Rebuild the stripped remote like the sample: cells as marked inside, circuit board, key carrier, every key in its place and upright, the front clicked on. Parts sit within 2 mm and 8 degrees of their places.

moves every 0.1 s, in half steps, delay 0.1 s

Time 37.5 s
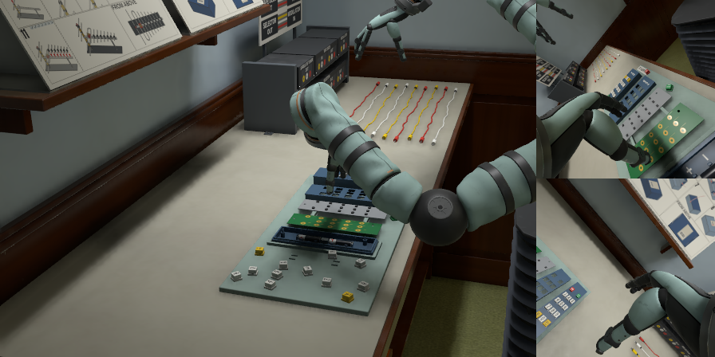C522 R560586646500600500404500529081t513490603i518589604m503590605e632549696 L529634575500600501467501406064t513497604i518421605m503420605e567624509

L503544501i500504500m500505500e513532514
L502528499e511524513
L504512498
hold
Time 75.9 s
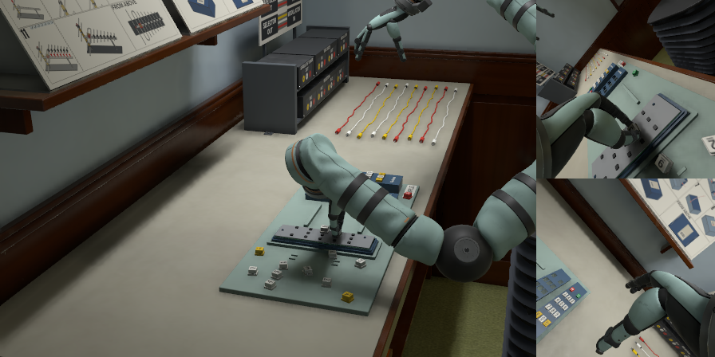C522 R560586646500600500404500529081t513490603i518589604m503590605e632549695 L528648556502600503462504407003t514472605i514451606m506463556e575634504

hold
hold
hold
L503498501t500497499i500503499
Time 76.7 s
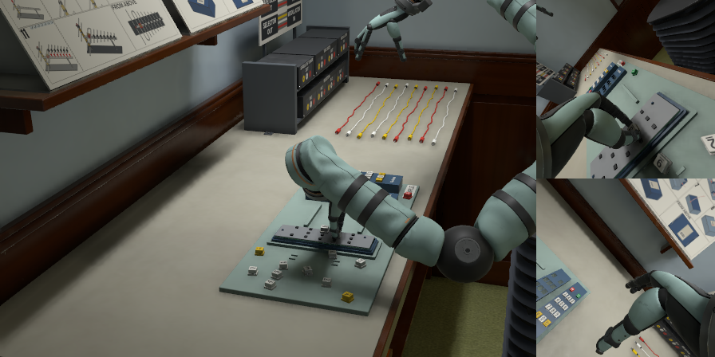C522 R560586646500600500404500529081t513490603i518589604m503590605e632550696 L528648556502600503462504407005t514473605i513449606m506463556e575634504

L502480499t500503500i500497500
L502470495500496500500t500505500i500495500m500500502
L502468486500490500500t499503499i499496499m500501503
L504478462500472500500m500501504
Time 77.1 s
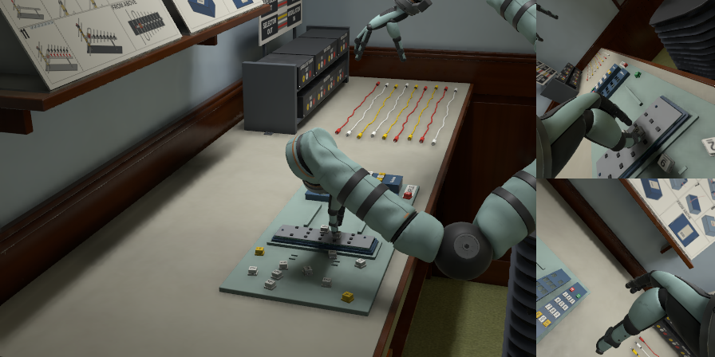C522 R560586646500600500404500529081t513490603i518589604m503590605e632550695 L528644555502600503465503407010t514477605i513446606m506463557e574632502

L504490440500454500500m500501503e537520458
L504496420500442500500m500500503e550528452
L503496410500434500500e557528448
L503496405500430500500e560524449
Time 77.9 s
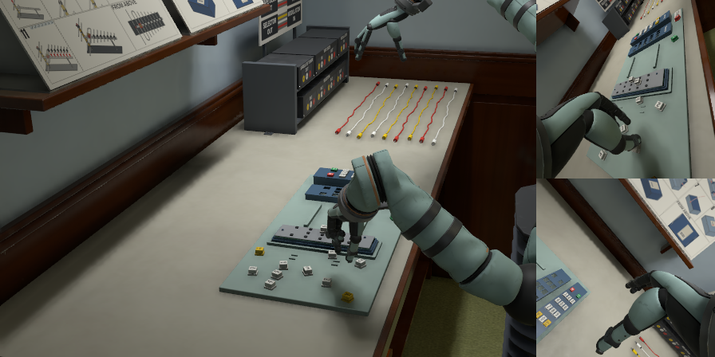C522 R560586646500600500404500529081t513490603i518589604m503590605e632550696 L529642519498600504552504415012t513478604i513444605m505463562e595640482

L503500432497450499500
L501510457498468501500
L502520481498484501500
L502530495
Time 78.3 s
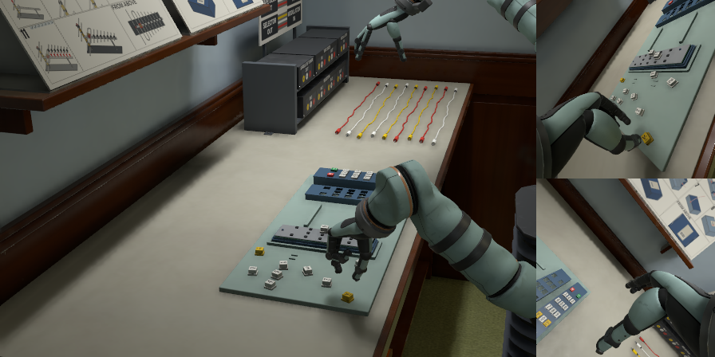C522 R560586646500600500404500529081t513490603i518589604m503590605e632550695 L529644507497600502576504436012t513478604i513444605m505463562e604643478

L502532499500498500500
L503532501
L503526501e504520522
L503514501
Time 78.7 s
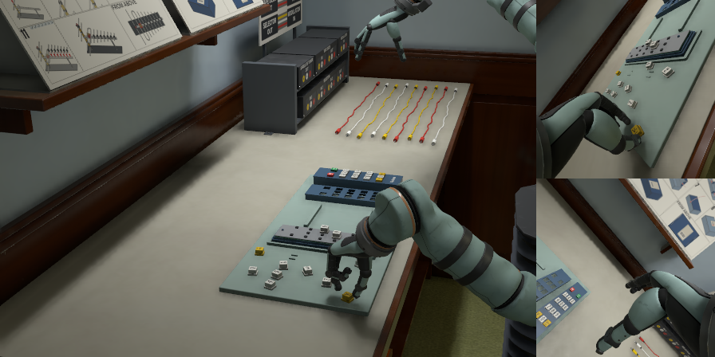C522 R560586646500600500404500529081t513490603i518589604m503590605e632550695 L529652506497600503578504437012t513478604i513444605m505463562e607648482

hold
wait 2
Lt499496500i500504500
hold
Lt500496500i500504500
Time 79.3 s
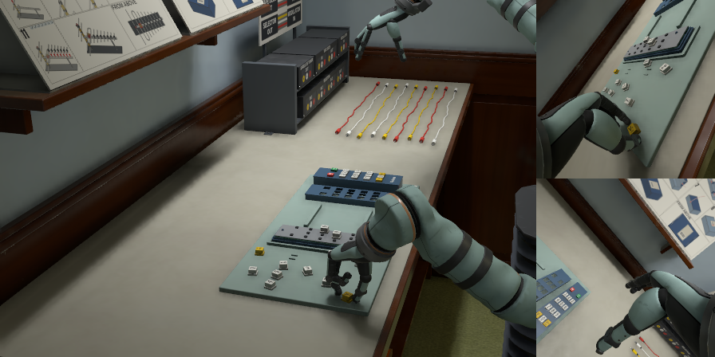C522 R560586646500600500404500529081t513490603i518589604m503590605e632550695 L529653506497600502578503437011t513477604i513444605m505463562e607649483

Lt500497500i500504500
Lt500497500i500504500
Li500505500
Lt500499500i500502499
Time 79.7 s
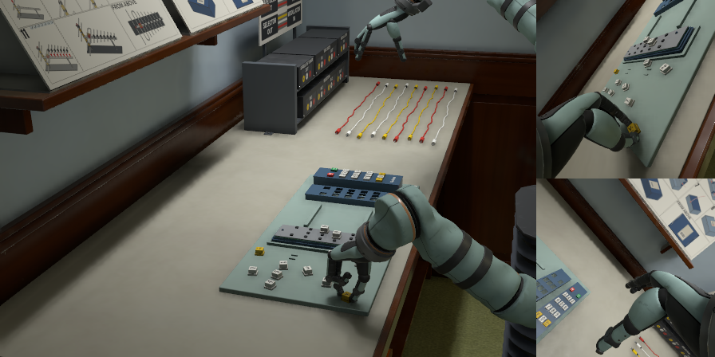C522 R560586646500600500404500529081t513490603i518589604m503590605e632550695 L529653506497600502578503437005t512473604i513449606m505463563e607649483

Lt501496499i501505498m500500498
L503486501m500500497
L503468501t501494499i501505499
L502454514500498500500m500500497
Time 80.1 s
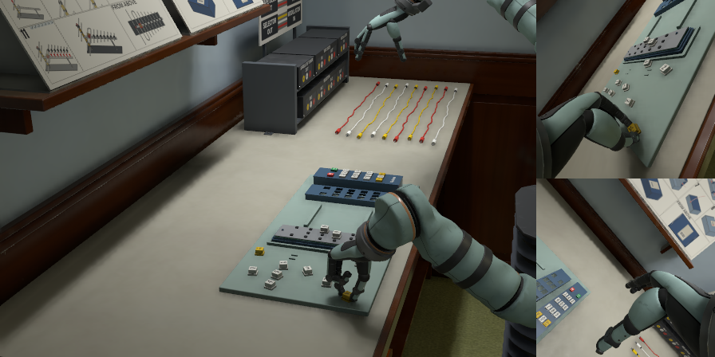C522 R560586646500600500404500529081t513490603i518589604m503590605e632550695 L529652506497600502578503437004t513473604i513450605m505463561e607648482

L506446535500492500500m500500497
L508454563500486500500e474486501
L511476592500480500500e473502522
L515492608500476500500t500495498m500500498e471510532
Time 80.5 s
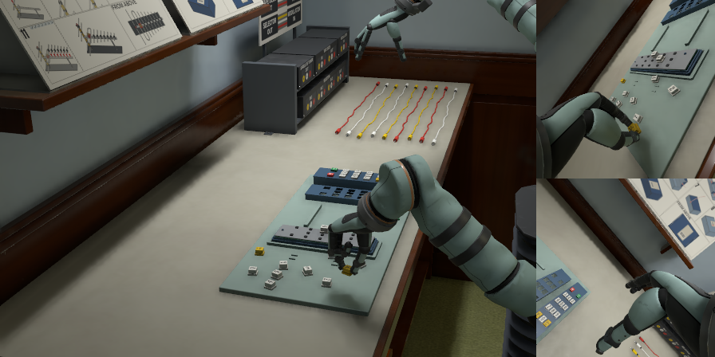C522 R560585646500600500404500529081t513490603i518589604m503590605e632550695 L529643514497600502581503442004t513472605i513450606m505463558e603644480

L516496612500474500500e465508539
L514498607503474501500e461506543
L512498599503478501500e459504549
L511504574502482499500e471508545
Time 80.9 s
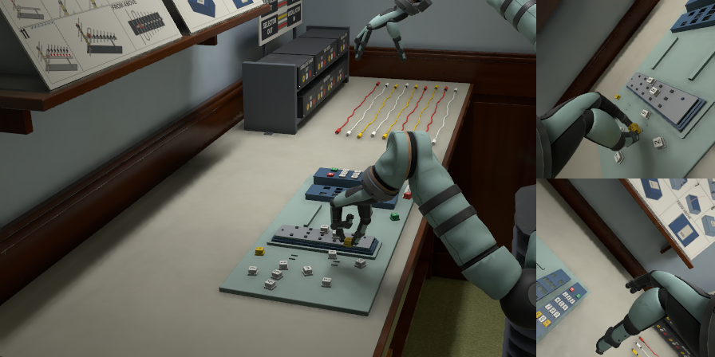C522 R560586646500600500404500529081t513490603i518589604m503590605e632550695 L532642538497600501591503459004t513472604i513450606m505463556e596645487

L508512545502490499500e491512531
L506514522501496502500
L503506505
hold
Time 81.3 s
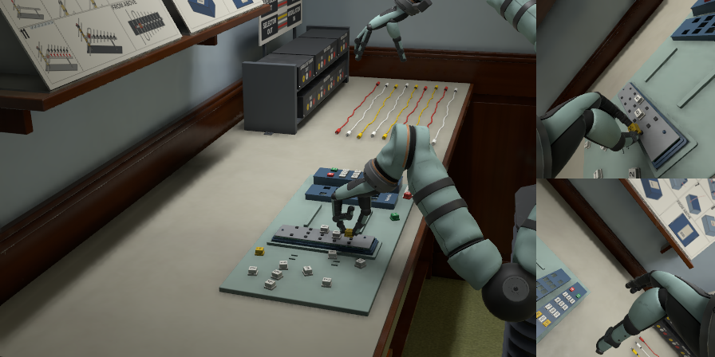C522 R560586646500600500404500529081t513490603i518589604m503590605e632550695 L534645549497600501594503467004t513472604i513450606m505463556e593647494

L502498499502500499500
hold
L502500499500498500500
L502508499500496500500
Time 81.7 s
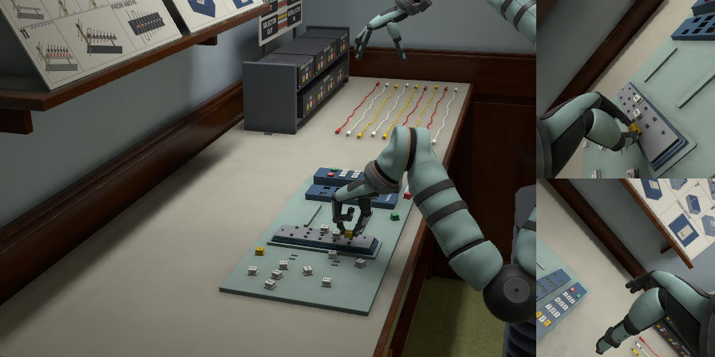C522 R560586646500600500404500529081t513490603i518589604m503590605e632550695 L534645549497600501594503467004t513472604i513450606m505463556e593647494

L502514499500496500500
L503512501
L502506499
hold
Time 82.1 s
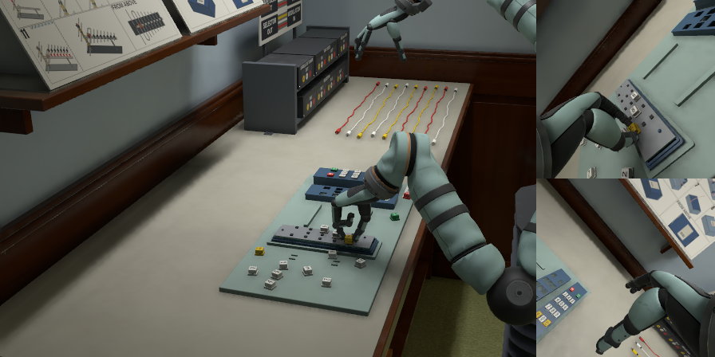C522 R560586646500600500404500529081t513490603i518589604m503590605e632550695 L534648549497600501595503470004t513472604i513450606m505463556e595648495

hold
L503498501t501496499i500504499
L503500501t500499500i500501500
L502498499t500501500i500499500
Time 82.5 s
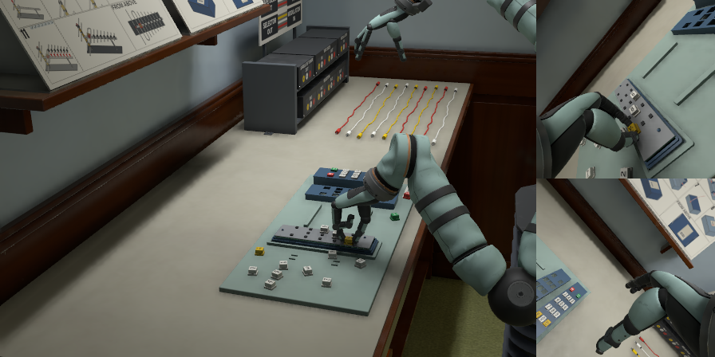C522 R560586646500600500404500529081t513490603i518589604m503590605e632550695 L534649549497600501595503470004t513472604i513450606m505463556e595649494

L502494499t500502500i500499500
L502486499t500502500i500498500
L501478497t500503500i500497500
L497470490i500497500
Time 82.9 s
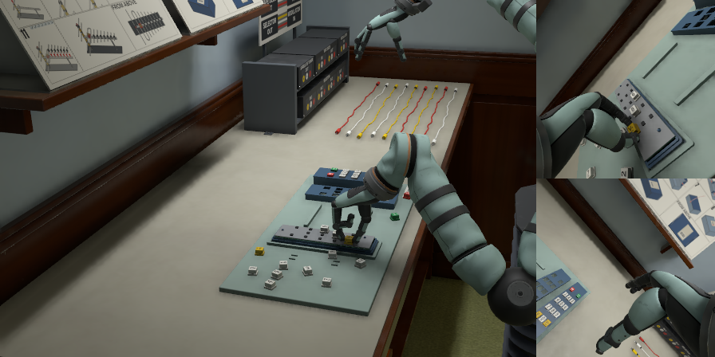C522 R560586646500600500404500529081t513490603i518589604m503590605e632550695 L534648549497600501595503470006t512474604i513448606m505463556e594648494

L490466474500498500500i499497500m500500502
L477476438500496500500e500486478
L465488404500494500500e517492467
L458496389500494500500m500500502e521492465
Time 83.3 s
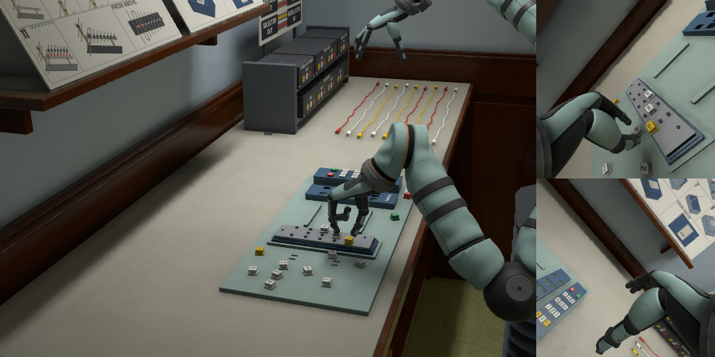C522 R560586646500600500404500529081t513490603i518589604m503590605e632550695 L531642542497600501596503471010t512476604i513445606m505463557e593645491

L459500393498494501500e517492472
L472510424498494501500m500500502e515500486
L486520458m500500502e515510499
L495528485
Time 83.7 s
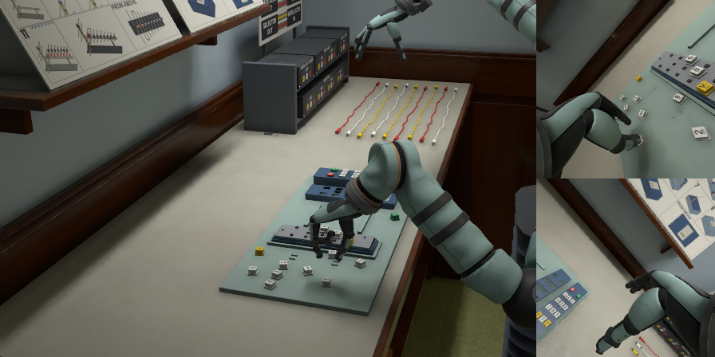C522 R560586646500600500404500529081t513490603i518589604m503590605e632550696 L522644521497600501597503475010t512477604i512444606m505463559e597644484

L501532497m500500502
L503532501m500500502
L503526501
L503512501
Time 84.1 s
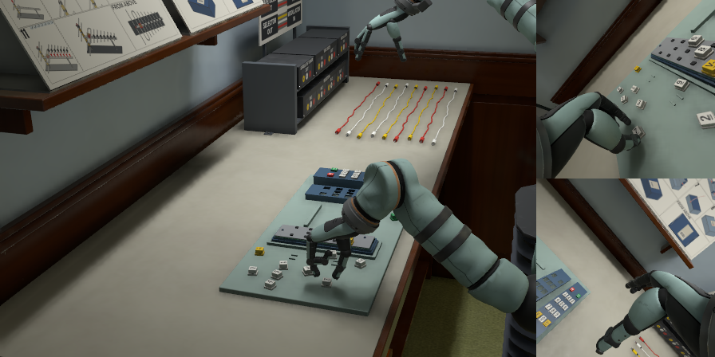C522 R560586646500600500404500529081t513490603i518589604m503590605e632550695 L521651518497600501597503475010t512477604i512444606m505464561e601647486

L503502501
hold
hold
Lt501498500i501505499
Lt501496500i501507499
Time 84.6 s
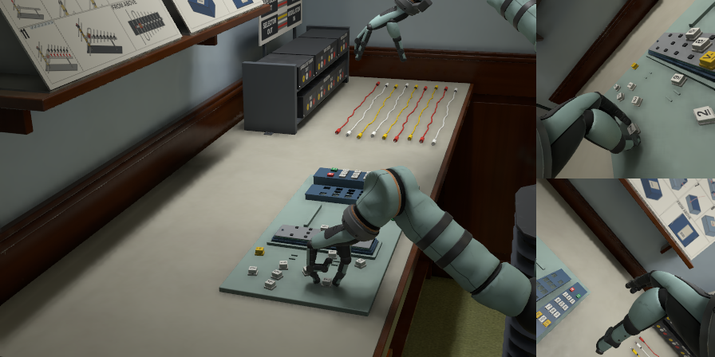C522 R560586646500600500404500529081t513490603i518589604m503590605e632550695 L521653518497600501597503476010t512477604i512444606m505463562e602648486

Li501506500
Lt500496500i500504500
Lt500499500i500501500
Lt500496499i500505498m500500499
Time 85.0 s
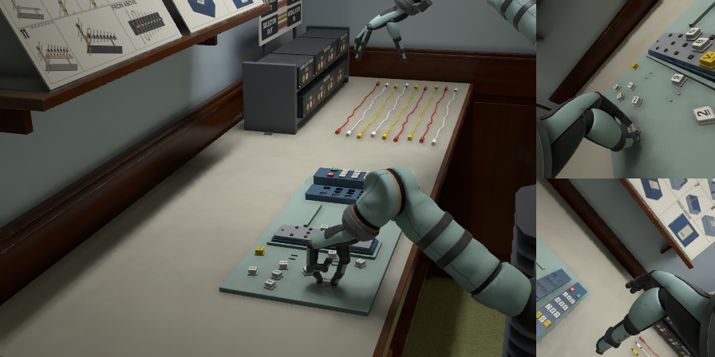C522 R560586646500600500404500529081t513490603i518589604m503590605e632550695 L521653518497600501597503476005t513474604i513449606m505463562e602648486

L501492502m500500497
L501476502t500494498i501506498
L503458505m500500497
L508448525500502500500m500500497
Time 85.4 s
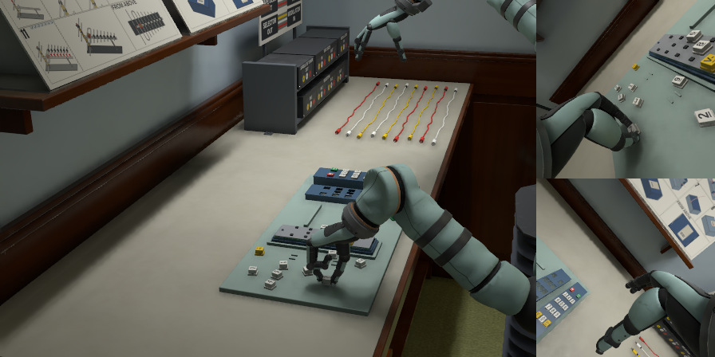C522 R560586646500600500404500529081t513490603i518589604m503590605e632550695 L521651519497600501597503476004t513474604i513451605m506463560e601647486

L512450552500504500500e461484512
L516468583500508500500e461494530
L519486604500510500500e463502542
L521494608500510500500e466504550
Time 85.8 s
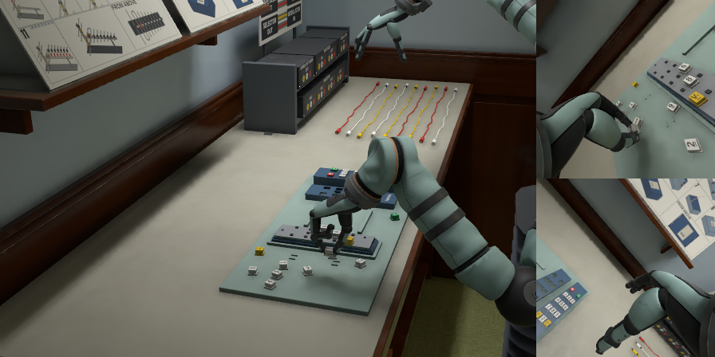C522 R560586646500600500404500529081t513490603i518589604m503590605e632550695 L523642530497600501596503472004t513473604i513451605m506463557e594644488

L520500597500508500500e472506549
L514510566502506499500e487510537
L508516534
L504510513
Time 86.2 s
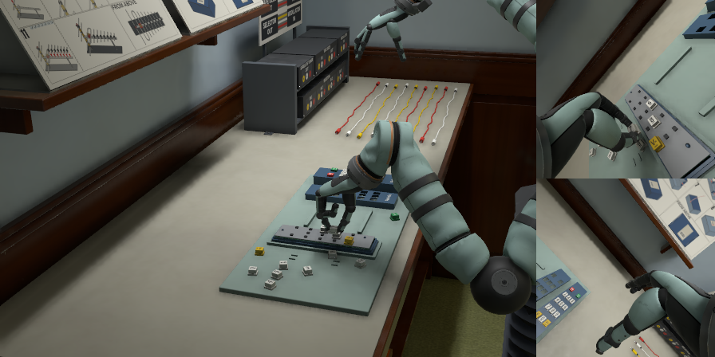C522 R560586646500600500404500529081t513490603i518589604m503590605e632549695 L527644550497600501594503467004t513473604i513451605m506463557e588645497

hold
hold
hold
L503506501501498502500
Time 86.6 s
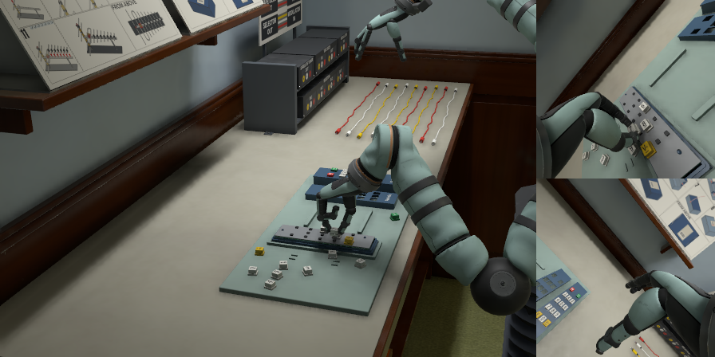C522 R560586646500600500404500529081t513490603i518589604m503590605e632550695 L527645551497600501594503466004t513473604i513451605m506463557e589646498

L501514502501496502500
L500514500500496500500
L502512499
hold
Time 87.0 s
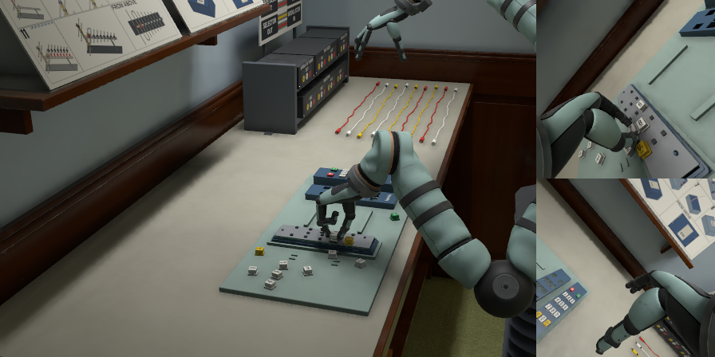C522 R560586646500600500404500529081t513490603i518589604m503590605e632550695 L527649552497600502595503469004t513473604i513451605m506463557e591648499

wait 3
L502498499t501496499i501504499m500500499
L502500499t500499500i500501500
L502498499t500501500i500499500m500500501
L500494500i500499500m500500501
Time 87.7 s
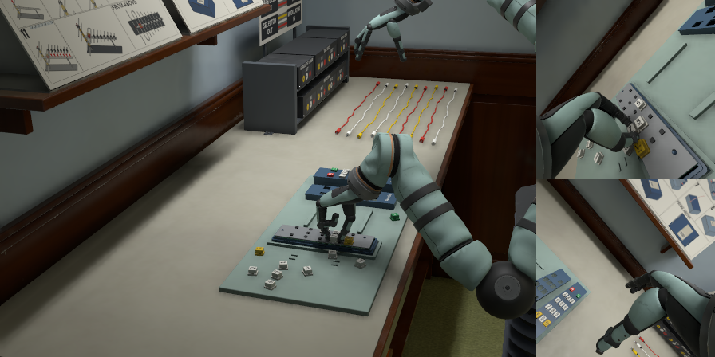C522 R560586646500600500404500529081t513490603i518589604m503590605e632550695 L527649552497600501595503469005t513474604i513450605m506463556e591648499

L500488500t500502500i500498500
L499480498t500503500i500497500
L494468492498502501500
L484464481500504500500t500501500i499497500m500500501
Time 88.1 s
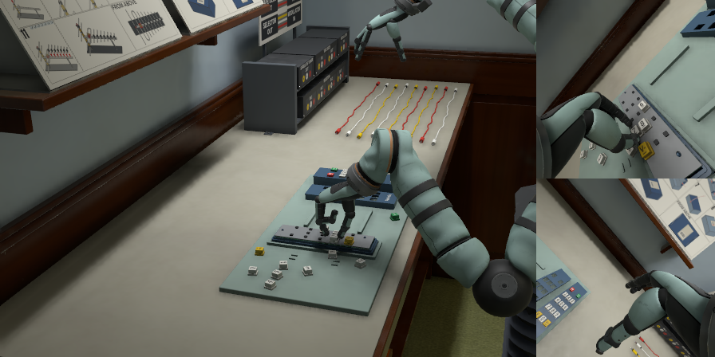C522 R560586646500600500404500529081t513490603i518589604m503590605e632550695 L526645551497600501595503468009t512477604i513447605m506463557e589646498

L462474454500510500500m500500502e487480486
L438488426500516500500i499498500e492480479
L425496409500518500500m500500502e489476477
L422498402501520502500i500499500m500500502e482472482
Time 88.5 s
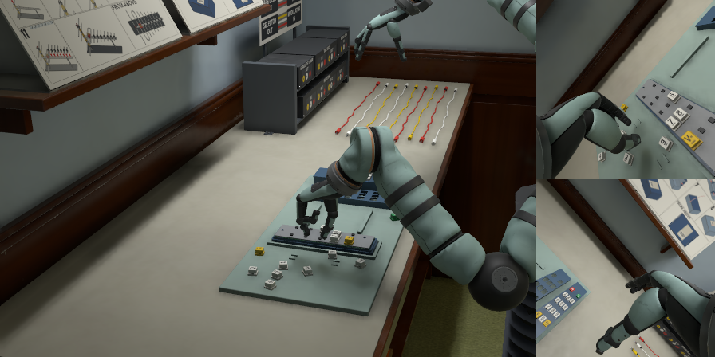C522 R560586646500600500404500529081t513490603i518589604m503590605e632550696 L513643537498600501591502458010t512477604i512445605m506463559e586641494

L424496406499520503500e475468490
L431498416499516503500m500500502e470466497
L452508443499510503500e479478503
L476520469499506503500e492494506
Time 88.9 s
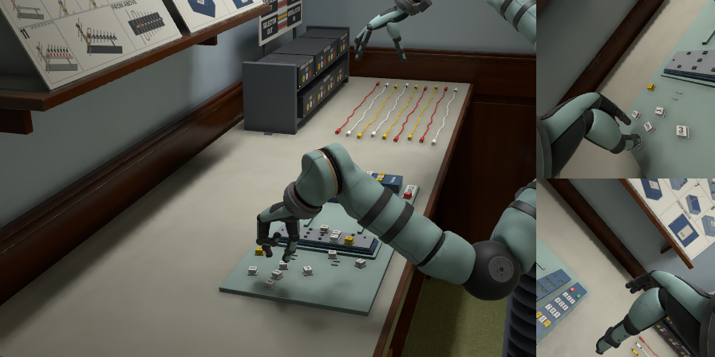C522 R560586646500600500404500529081t513490603i518589604m503590605e632550695 L498644519498600503585503447011t512477604i513444605m506463561e581635492

L491528486e502508508
L498532496
L503530501
L504526503
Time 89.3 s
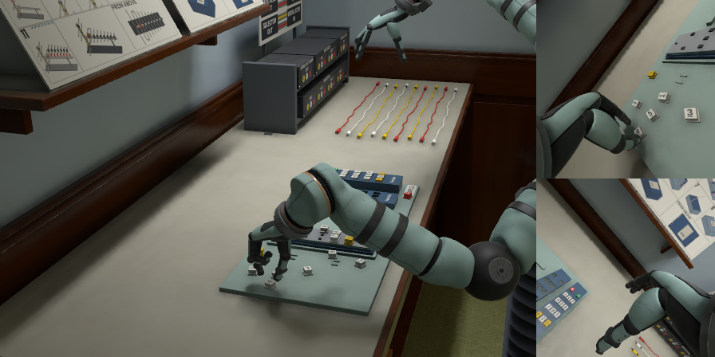C522 R560586646500600500404500529081t513490603i518589604m503590605e632550696 L497650518497600502584503446011t512477604i513444605m506463562e582636493

L503514501
hold
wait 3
Lt500498500i500503500
Lt500496500i500505500
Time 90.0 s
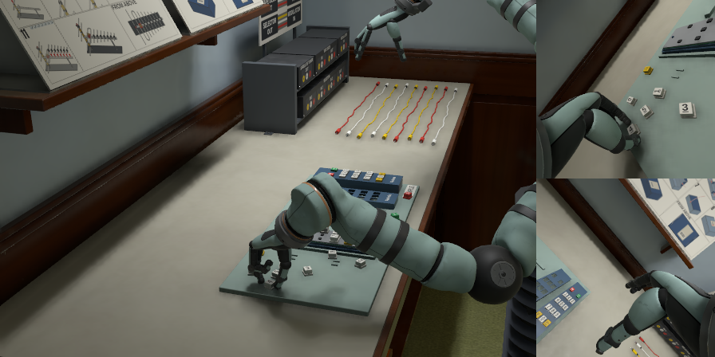C522 R560586646500600500404500529081t513490603i518589604m503590605e632550695 L497653518497600502584503446011t512477604i513444605m506463562e583638493

hold
Lt500496500i501505500
Lt500496500i501505500
Lt500499500i500502500
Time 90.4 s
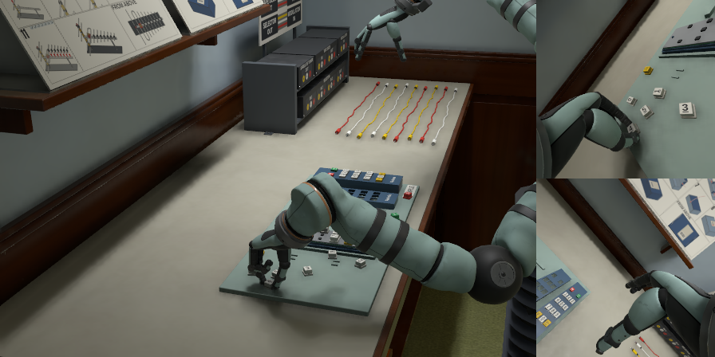C522 R560586646500600500404500529081t513490603i518589604m503590605e632550695 L497653518497600502584503446005t513473604i513449606m506463562e583638493

Lt501496499i501506498m500500499
Lm500500497
L503494501t501493498i501507498
L503478501m500500497
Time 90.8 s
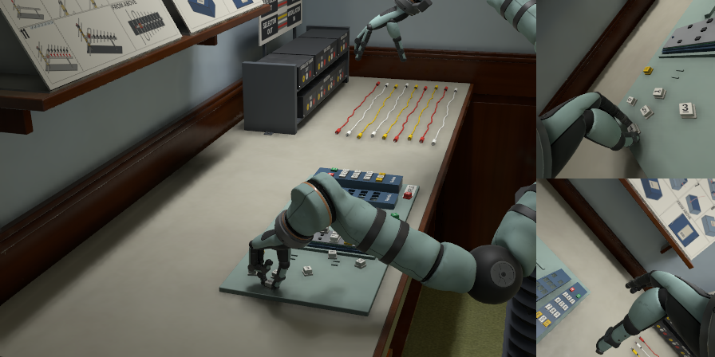C522 R560586646500600500404500529081t513490603i518589604m503590605e632550695 L497653518497600502584503446004t513473605i513450605m506463561e583638493

L504458503m500500497
L514448520500496500500
L529446542500492500500
L546464567500486500500e503512512
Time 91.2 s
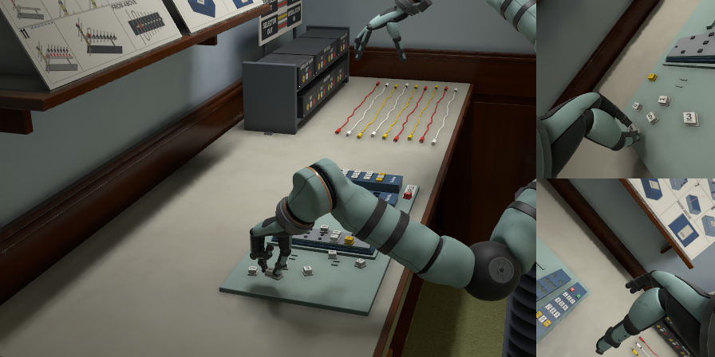C522 R560586646500600500404500529081t513490603i518589604m503590605e632550695 L498646519497600502585504448004t513473604i513450606m506463557e582636492

L557486586500482500500e510526522
L561496595500482500500e509528527
L563498594502482499500e504524531
L558498588502482499500e499522536
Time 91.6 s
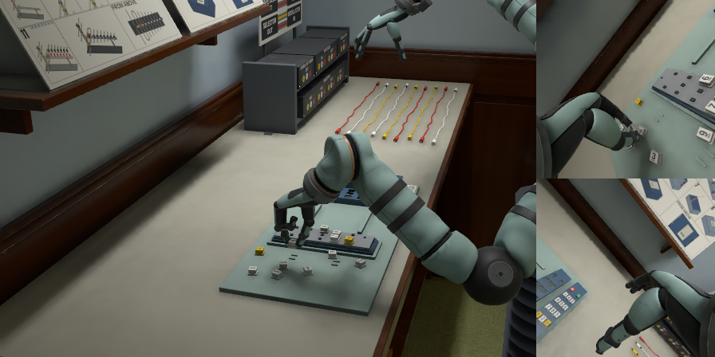C522 R560586646500600500404500529081t513490603i518589604m503590605e632549695 L509642536496600501591504458004t513473604i513450606m506463557e584640496

L551500578501484497500e497518539
L537510553501490497500
L520516528500496500500
L509512509500498500500
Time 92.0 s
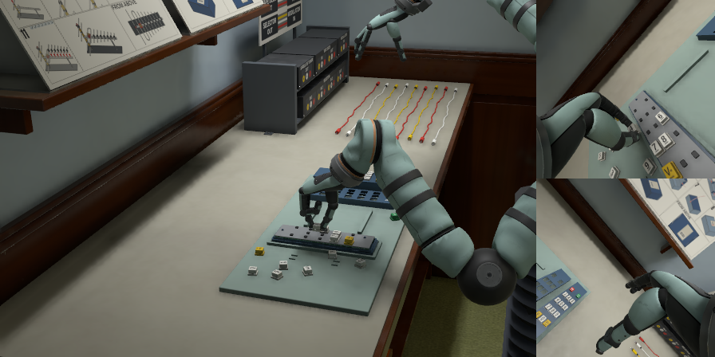C522 R560586646500600500404500529081t513490603i518589604m503590605e632549695 L520643553497600501595503469004t513473604i513450606m506463557e585644502

hold
hold
L503496501
L503498501
L500504500500504500500
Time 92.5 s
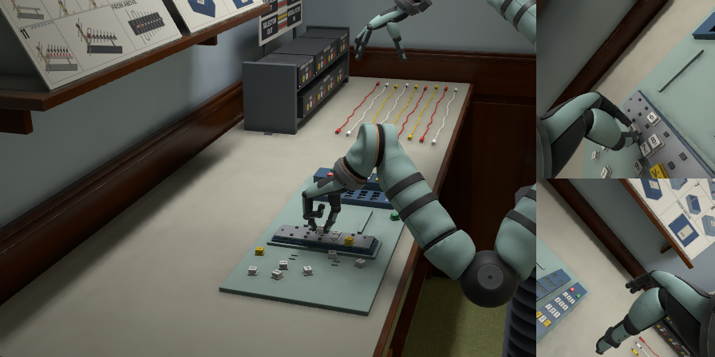C522 R560586646500600500404500529081t513490603i518589604m503590605e632550695 L521645554497600501595503470004t513473604i513450606m506463557e586645503

L500512500500506500500
L502514499
L502510499
L502504499
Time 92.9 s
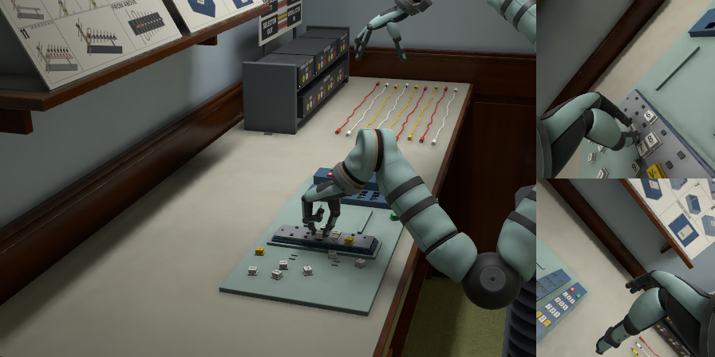C522 R560586646500600500404500529081t513490603i518589604m503590605e632550695 L520648554497600501595503468004t513473604i513450606m506463557e587646502

hold
hold
hold
hold
hold
